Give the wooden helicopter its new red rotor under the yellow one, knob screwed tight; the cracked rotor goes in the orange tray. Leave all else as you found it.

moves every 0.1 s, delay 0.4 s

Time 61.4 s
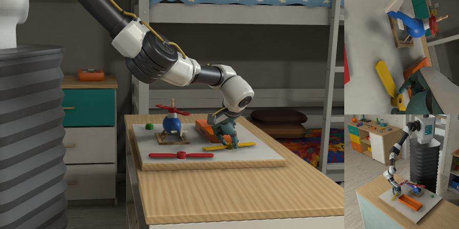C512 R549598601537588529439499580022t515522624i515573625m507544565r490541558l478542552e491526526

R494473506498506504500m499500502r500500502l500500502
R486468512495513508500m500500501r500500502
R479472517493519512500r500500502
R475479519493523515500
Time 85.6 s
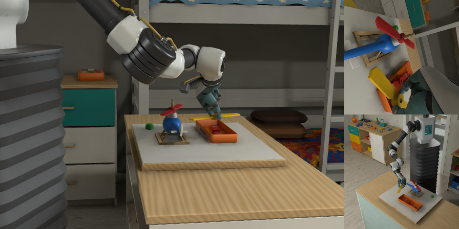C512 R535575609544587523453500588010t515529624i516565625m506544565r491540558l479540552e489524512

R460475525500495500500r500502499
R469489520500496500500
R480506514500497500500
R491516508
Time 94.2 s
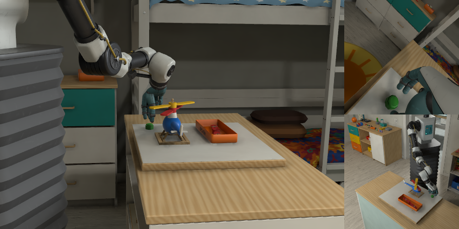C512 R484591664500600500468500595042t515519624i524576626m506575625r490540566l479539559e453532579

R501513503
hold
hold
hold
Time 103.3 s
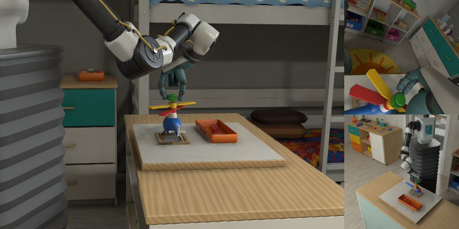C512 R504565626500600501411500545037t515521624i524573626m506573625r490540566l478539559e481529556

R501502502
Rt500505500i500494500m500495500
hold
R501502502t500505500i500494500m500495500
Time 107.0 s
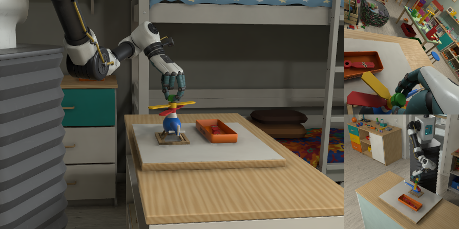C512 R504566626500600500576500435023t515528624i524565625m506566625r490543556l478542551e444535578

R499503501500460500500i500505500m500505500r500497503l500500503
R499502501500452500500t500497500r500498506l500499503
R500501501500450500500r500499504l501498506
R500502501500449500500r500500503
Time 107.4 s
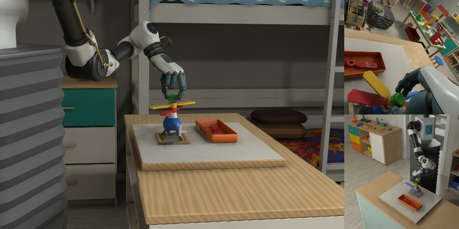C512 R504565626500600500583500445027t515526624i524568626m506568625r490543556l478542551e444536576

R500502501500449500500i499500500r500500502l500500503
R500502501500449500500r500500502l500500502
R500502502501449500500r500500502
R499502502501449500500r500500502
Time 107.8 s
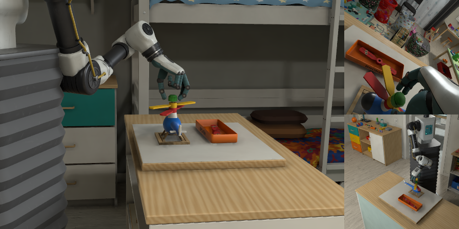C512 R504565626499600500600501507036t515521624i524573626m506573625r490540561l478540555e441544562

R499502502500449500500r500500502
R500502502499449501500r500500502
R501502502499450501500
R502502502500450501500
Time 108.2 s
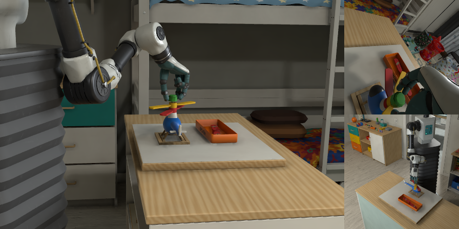C512 R504565625500600500568500574037t515521624i523573626m506573625r490540564l478539559e451546546

R502503502500451501500
R503502503500450501500
R503502503499450501500
R503502502500453501500
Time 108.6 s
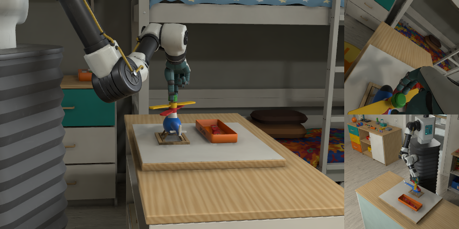C512 R504565625501600500498500600037t515521624i523573626m506573625r490540566l478539559e471540537

R502502502500460500500
R501501503500472500500
R501501503500486500500
R501502502
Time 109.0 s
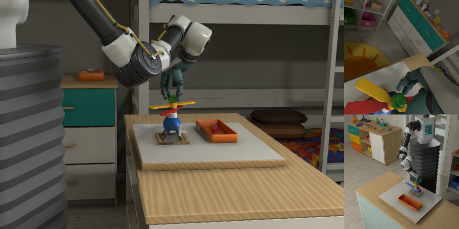C512 R504565625501600500431500573037t515521624i523573626m506573625r490540566l478539559e481532548

hold
hold
Rt500505500i500494500m500495500
hold
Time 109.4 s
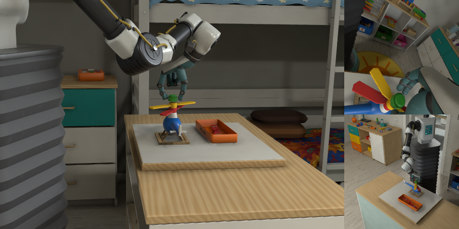C512 R504565626500600501407500537037t515521624i523573626m506573625r490540566l478539559e481527561

R502502504i500494500m500495500
R502502503t500504500m500496500
Ri500497499m500499499
Rt501515496i499492497m500493497r500500498l501500499
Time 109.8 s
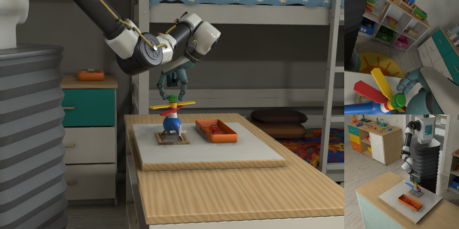C512 R504565625500600501407500537035t515522624i523571626m506572625r490540566l478539559e481527561

Rt503525491i498486495m499488495r500500497l501500497
Ri498487496r500500497
R501502503500505500500t501514496i499492498m500493498r500500497l501500497
R501502503500516500500t501513496r500500497
R500502502500529500500t501512497m500494498r500500497l500500498
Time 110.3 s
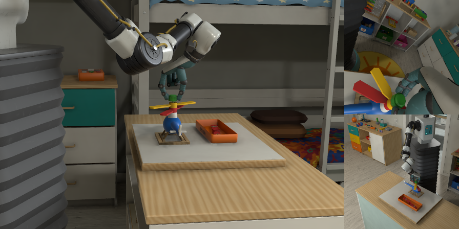C512 R505565626500600501407500537024t515527624i524566625m506567625r490540566l479539559e481527561

R500502502500541500500m500494498r500500497l500500498
R500503502500548500500t502513496l500500498
R500503502500551500500t503515496m500493498r500501497l500501498
R499503502500551500500
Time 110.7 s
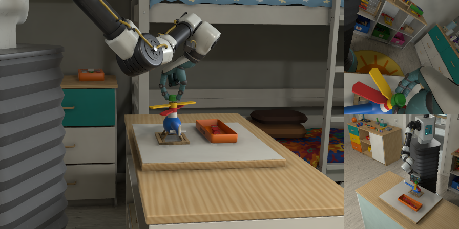C512 R505565626500600500412500547023t515528624i524565625m506566625r490540562l479539555e481528558

R499503503500551500500l500501499
R500503503500551499500t503514496m500493497r499501499l500501499
R500503503500551499500
R500502502499552499500
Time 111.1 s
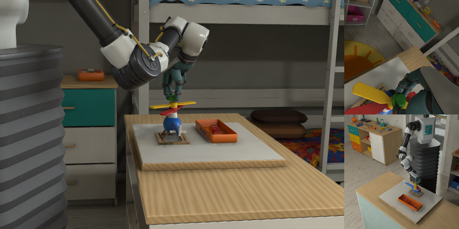C512 R505565625500600500459500591022t514528624i524565625m506566625r490540558l479540553e479534541

R500502502499552499500r500502499l500501499
R500502502499552499500
R500502502499551500500
R500502502499551500500
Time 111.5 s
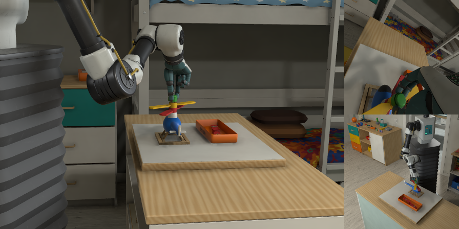C512 R504566625500600500523500597022t515528624i524565625m506566625r490541557l478541552e463544539

R500502503499552500500t502515496
R500502503498552500500
R500502503498552500500
R500502503499549500500
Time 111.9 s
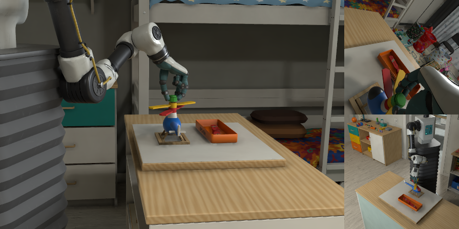C512 R504566626499600501588500547023t515528624i524565625m506566624r490543556l478542551e445546553

R500502502499541500500
R500502502499529500500
R500502502499515500500
hold
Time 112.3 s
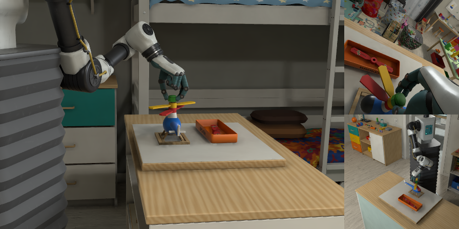C512 R504566626499600500597501474023t514528624i524565625m506566624r490543556l478542551e441540569

hold
R500501502500499500500t503513496i499493498m500494498
R500501502500496500500t501505498i499497499m500498499
R500501502500485500500t500499500i500501500m500501500
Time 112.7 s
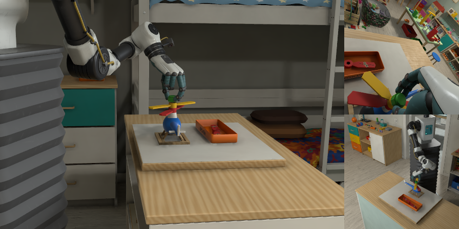C512 R504566626500600500576500436022t514528624i524565625m506566624r490543556l478542551e445534578

R499501502500474500500t500498500i500503500m500503500
R499502502500461500500t499496500i500505500m500505500
R499502502500452500500t499495500i500506500m500505500r500499504l500499503
R500502501500449500500t500496500
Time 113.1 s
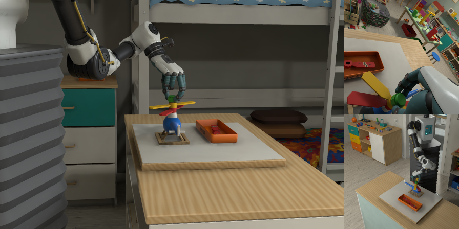C512 R504566626500600500578500437023t515528624i524565625m506566624r490543556l478542551e445535578

R500502501500449500500r500498507l501498506
R500502501500449500500r500500504l500499503
R500501502500448500500t501499501m500500501r500501503l500500503
R500501502500448500500r500500502l500500502
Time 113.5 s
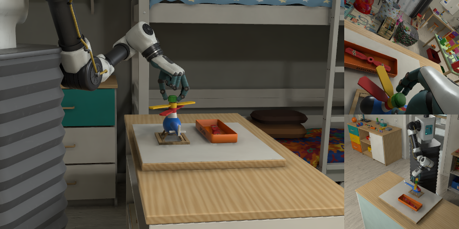C512 R504566626499600500599501486033t514523624i524570625m506571625r490543557l478542551e441542567

R500502502500448500500
R500503502500448500500
R500503502500448501500r500499501l501500501
R500502502500449501500
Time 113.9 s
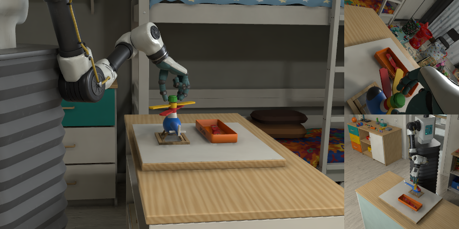C512 R504566625500600499582500558037t515521624i524573625m506573625r490542563l478540556e447546551

R501502502500448501500r500499501
R502502502499449501500l500499501
R503502502499449501500r500500501
R503502503500449501500
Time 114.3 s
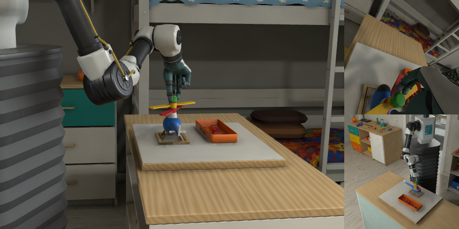C512 R504566625501600500518500598037t515521625i524573625m506573626r490541565l478540558e466542538

R503501503500449501500
R502501503500457501500
R501502503500466500500
R501502502500481500500
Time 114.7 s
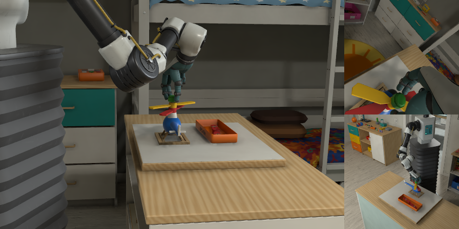C512 R504566625501600500445501583037t515521625i524573625m506573626r490540566l479539559e480533544

hold
hold
hold
R501502503499500500500
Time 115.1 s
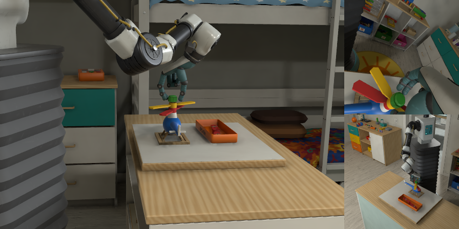C512 R505566626500600501406500534037t515521625i524573625m506573626r490540566l478539560e481526563

hold
Rt500506500i500496500m500494500
hold
Rt500506500i500495500m500494500
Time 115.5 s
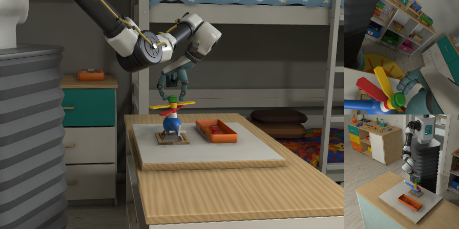C512 R505566625500600501404500528037t515521625i524573625m506573626r490540566l478539560e481526564

R501503502t500504500i500495500
Rt500503499i500499500m500498499
Rt500509497i499498499m500495498r500500498l501500498
Rt501514496i499495498m500493497r500500497
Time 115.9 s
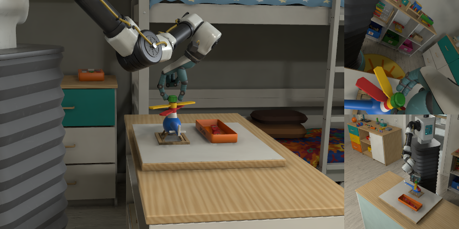C512 R505566626500600500404500528030t515525625i524570625m506568626r490540566l478539560e480525565

Rr500500497l501500497
R501502503500507499500t501514496i499494499m499492497r500500497
R501502502500520499500t502515496m499491497r500500497l501500497
R500502502500533500500t502516495i499493498r500500497
R500502502500544500500t502517495i499492498m500490497r500500497l500500498
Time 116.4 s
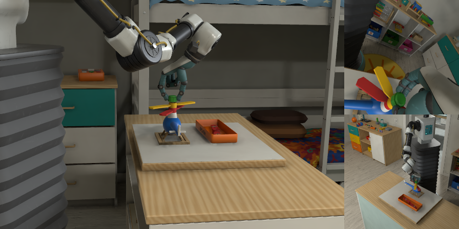C512 R505566626500600500404500528023t515529624i523567625m506567625r490540564l479539558e480525565

R500502502500550500500t501518495i499491498r500500497l500500498
R499502502501552500500t501518494m500489496l500501498
R499503503501553500500t501517495i499492498m500490496r500501498
R499503503500553500500t501515496i499493498m500491497l500501499
